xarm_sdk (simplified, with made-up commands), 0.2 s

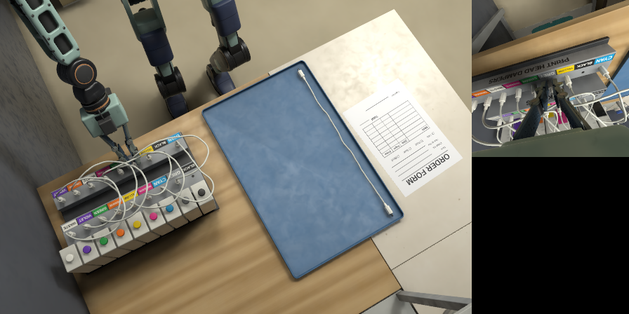R 443 -338 73, 57 2 -82, 0 100 2, 12. Base. Camera 827 -224 1160, -23 12 -96, 45 89 0
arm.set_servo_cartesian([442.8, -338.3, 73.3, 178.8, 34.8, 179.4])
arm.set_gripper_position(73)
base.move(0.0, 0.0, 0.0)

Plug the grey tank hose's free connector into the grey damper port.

arm.set_servo_cartesian([442.8, -338.3, 75.3, 178.5, 35.5, 179.3])
arm.set_gripper_position(165)
base.move(0.0, 0.1, 0.0)
